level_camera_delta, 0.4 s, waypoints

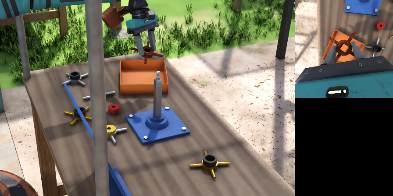R 7 781 1614, 20 96 -22, -75 0 -66, 47. Camera 951, 0 52 85, 100 -1 0

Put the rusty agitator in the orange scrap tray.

R492572559511517508487
